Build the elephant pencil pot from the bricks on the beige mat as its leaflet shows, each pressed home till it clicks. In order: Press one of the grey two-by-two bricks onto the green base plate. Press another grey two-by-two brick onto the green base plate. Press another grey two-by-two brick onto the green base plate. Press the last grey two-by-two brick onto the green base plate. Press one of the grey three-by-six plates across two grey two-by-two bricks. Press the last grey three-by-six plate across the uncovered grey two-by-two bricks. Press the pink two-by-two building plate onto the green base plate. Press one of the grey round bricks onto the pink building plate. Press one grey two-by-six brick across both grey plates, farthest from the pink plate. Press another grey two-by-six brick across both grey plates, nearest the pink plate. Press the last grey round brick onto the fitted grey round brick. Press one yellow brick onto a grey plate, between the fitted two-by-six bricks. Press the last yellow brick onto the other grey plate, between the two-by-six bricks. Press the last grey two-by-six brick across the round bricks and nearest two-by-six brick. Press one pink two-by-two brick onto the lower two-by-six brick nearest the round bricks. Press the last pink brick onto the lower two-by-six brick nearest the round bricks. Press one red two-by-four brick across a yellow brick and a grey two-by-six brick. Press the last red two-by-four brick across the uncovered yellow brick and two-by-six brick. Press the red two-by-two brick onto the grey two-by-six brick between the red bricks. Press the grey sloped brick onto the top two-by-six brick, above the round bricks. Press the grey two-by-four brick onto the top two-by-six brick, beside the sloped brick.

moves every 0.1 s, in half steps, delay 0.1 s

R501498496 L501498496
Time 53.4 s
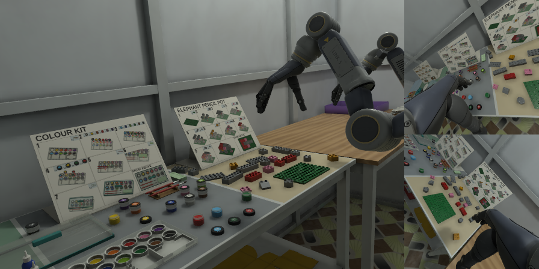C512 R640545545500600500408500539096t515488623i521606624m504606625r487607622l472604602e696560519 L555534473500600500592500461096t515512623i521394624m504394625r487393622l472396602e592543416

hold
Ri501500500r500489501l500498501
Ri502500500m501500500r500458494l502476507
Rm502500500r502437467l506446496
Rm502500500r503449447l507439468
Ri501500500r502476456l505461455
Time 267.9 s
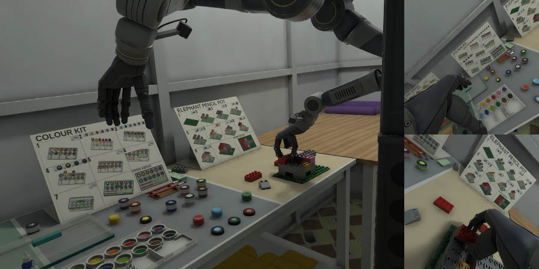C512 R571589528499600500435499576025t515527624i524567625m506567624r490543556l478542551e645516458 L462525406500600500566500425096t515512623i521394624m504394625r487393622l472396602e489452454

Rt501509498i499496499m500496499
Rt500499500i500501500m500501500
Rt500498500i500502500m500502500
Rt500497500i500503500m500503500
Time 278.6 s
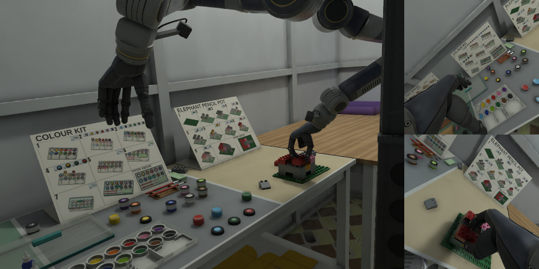C512 R581587515500600500435500576026t515527624i524568625m506568625r490543556l478542551e670501488 L462525406500600500566500425096t515512623i521394624m504394625r487393622l472396602e489452454

hold
hold
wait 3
R505500503
R509502506500498502500
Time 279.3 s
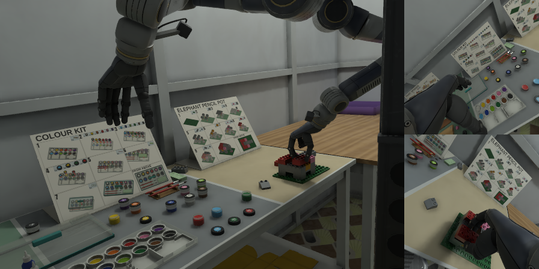C512 R581587514500600500435500576026t515527624i524568625m506568625r490543556l478542551e670501487 L462525406500600500566500425096t515512623i521394624m504394625r487393622l472396602e489452454

R507504504
R504506501500500500500
R500506500
hold
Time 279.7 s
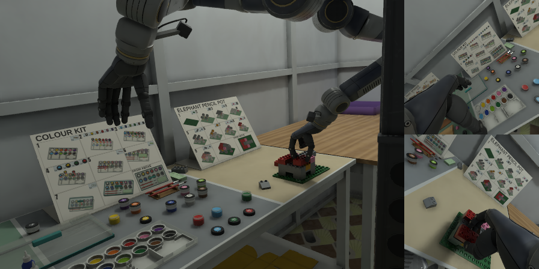C512 R582588515499600500435500576026t515527624i524568625m506568625r490543556l478542551e670501488 L462525406500600500566500425096t515512623i521394624m504394625r487393622l472396602e489452454

R502504498
R502506498
R502510498
R502516498
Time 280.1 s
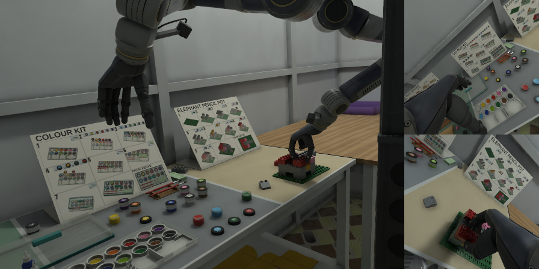C512 R582588515499600500435499576026t515527624i524568625m506568625r490543556l478542551e670501488 L462525406500600500566500425096t515512623i521394624m504394625r487393622l472396602e489452454

R502520498
R504522499t504529489i498486496m499486495
R504522499t504533487i498485495m499485494
Rt504535486i498484495m500484494
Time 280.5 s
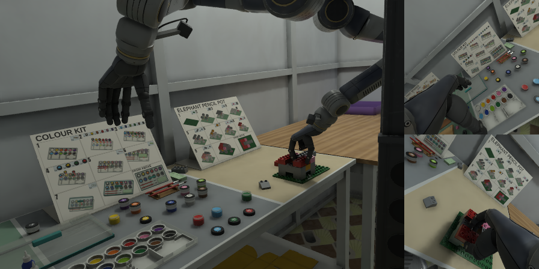C512 R582590515499600500435499576025t515527624i523567625m506567624r490543556l478542551e669502487 L463525406500600500566500425096t515512623i521394624m504394625r487393622l472396602e489452454

Rm500484494
Rt505535485i498484495
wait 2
R504510499
R504504499
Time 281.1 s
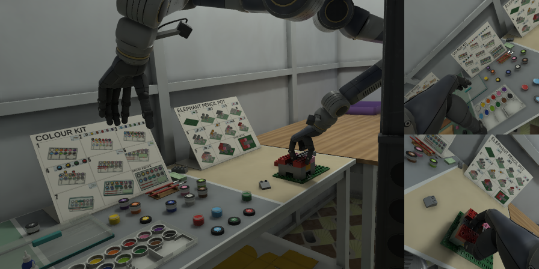C512 R582590515499600500435499576025t514527623i523567624m506567624r490543556l478542551e669502487 L463525406500600500566500425096t515512623i521394624m504394625r487393622l472396602e489452454

R504502501t504534486
R504500501t503526491i499488497m500488496
Rt501509498i500496499m500496499
Rt500499500i500501500m500501500
R502502498t500498500i500502500m500502500
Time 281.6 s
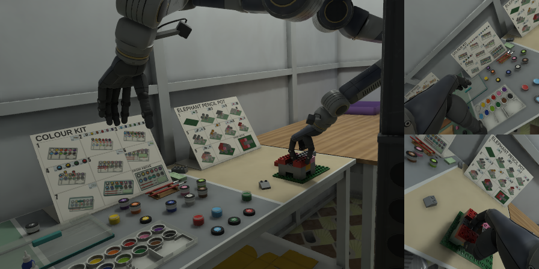C512 R582589516499600500435499576027t515526624i523568625m507568625r490543556l478542551e669502487 L462525406500600500566500425096t515512623i521394624m504394625r487393622l472396602e489452454

Rt500497500i499503500m500503500
Rt500496500i499504500m500504500
Rt500495500i500505500m500504500r500498504l501498502
Ri501506500m500502500r500499503l501498505
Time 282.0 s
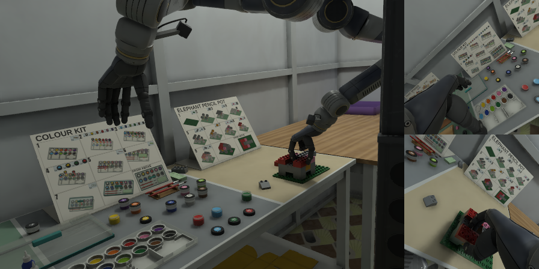C512 R582590515499600500435500576035t515523624i522572625m507572625r490543556l478542551e669502487 L462524406500600500566500425096t515512623i521394624m504394625r487393622l472396602e489452454

R502494498i501505500r500498507l500499504
R502476498504500503500r500500504l500499503
R500460498505500503500i500498500r500500504e509476484
R501470496505500503500i500496500r500500502l500500502e507482493
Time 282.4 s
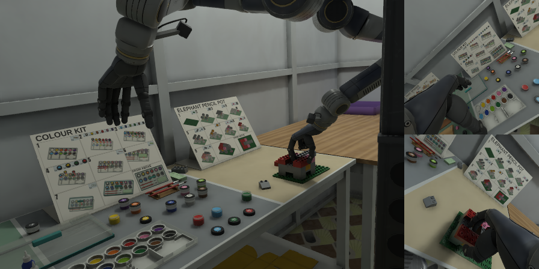C512 R582587515499600501435498576041t515520624i523578625m507574625r490541562l478540556e670500486 L462525406500600500566500425096t515512623i521394624m504394625r487393622l472396602e489452454

R502488498t500500501r500500502l500500502e504492499
Ri500498501r500500502e500498500
Rt500503500i500498500m500496500r500499502l501500502
Rt500505500i500496500
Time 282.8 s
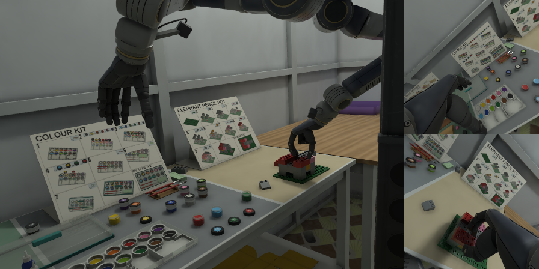C512 R582583515497600503435496576039t515519624i523574625m507574625r490541565l478539558e671498485 L462524406500600500566500425096t515512623i521394624m504394625r487393622l472396602e489452454

Rt500505500i500495500m500496500
Rt500504500m500496500l500500501
Rt500504500i500496500m500496500
Rt500505500i500495500m500496500
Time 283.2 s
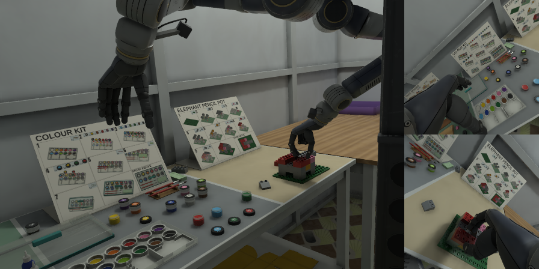C512 R582584515497600503435496576029t515525624i523569625m506569625r490540566l479539559e671498485 L462525406500600500566500425096t515512623i521394624m504394625r487393622l472396602e489452454

Ri500495500m500496500
Rt500505500i500496500m500496500
Rt500504500i500495500m500496500
Rt500504500i500495500m500496500
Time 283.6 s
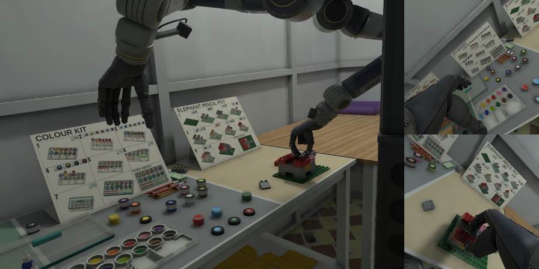C512 R582584515497600503435496576019t515530624i523564625m506564625r490540566l479539560e671498485 L462525406500600500566500425096t515512623i521394624m504394625r487393622l472396602e489452454

Rt500505500i500495500m500496500
Rt500505500i500495500m500495500
Rt500501500i500499500m500499500
Rt501508498i500496499m500496499r500500499l500500499
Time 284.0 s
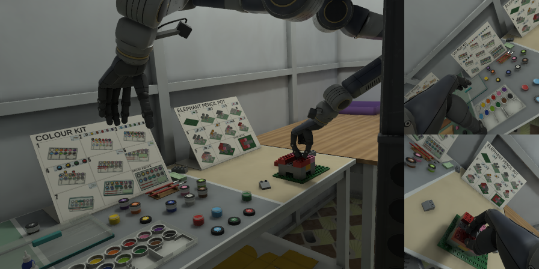C512 R582584515497600503435496576008t515535625i523558625m506559625r490540566l479539560e671498485 L462525406500600500566500425096t515512623i521394624m504394625r487393622l472396602e489452454

R502502498t500502500i500499500m500498500r499500500l501500500
R502510498t500506498i500497499m500497499r500500499l500500499
R502520498t501510496i499494498m499495498r500500497l500500497
R502524500t500498500i500501500m500500501r500500501l500500501
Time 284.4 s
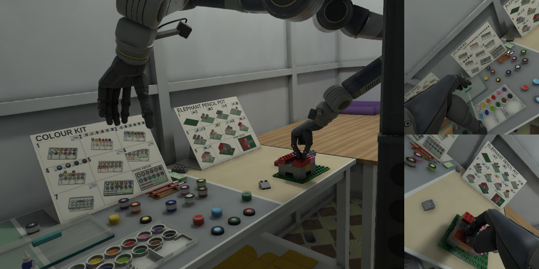C512 R582585515497600503435496576000t515541623i523554625m506555624r490540565l479539559e670499485 L462525406500600500566500425096t515512623i521394624m504394625r487393622l472396602e489452454

R505528497m500502501r500500501l500500501
R507532495t500499501i500503502m500502501r500500501l501500501
R509536494t501505498i500501501m500501500r500500497l501500497
R511538494t502508497i500501501m500499500
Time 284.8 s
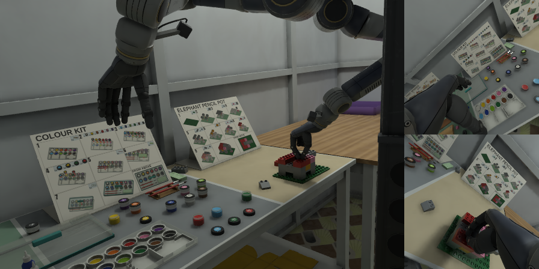C512 R581586516496600505435494576000t514541623i522550623m506552623r490540566l478539559e670500484 L463525406500600500566500425096t515512623i521394624m504394625r487393622l472396602e489452454

Rt502508497r500500497
Rm500500501r500500497l501500498
Rt502509497i501502502l501501498
Rm500500501r500500497l500500498
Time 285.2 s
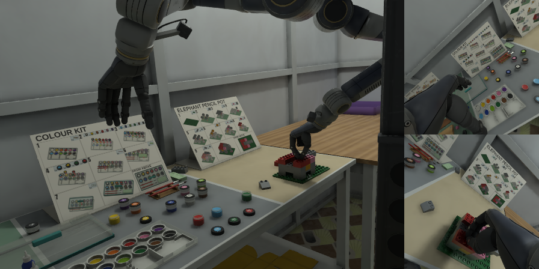C512 R581586516495600505435493575000t514542622i522549621m506551622r490540561l479540555e669500484 L462525406500600500566500425096t515512623i521394624m504394625r487393622l472396602e489452454

Rr500500497l500500498
R514534493l500500498
R514524493t503508498r500501498l500501498
R514514493t502505499i501504503m500502502r500500498
R512506492497500495500t502502500i501504502m500503502r500500501l500500501
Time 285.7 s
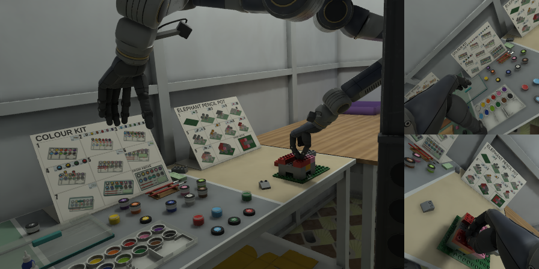C512 R581586516496600504435494576000t514542623i522549622m506551622r490540558l479540553e670500484 L462525406500600500566500425096t515512623i521394624m504394625r487393622l472396602e489452454

R509500494t501495501i501507502m501506502l501498503
R507494497t500491502i501508502m501508502r500501505l500499505
R502486500i501507501r500500505
R498470512t500486501i500512501m500512501l500500503
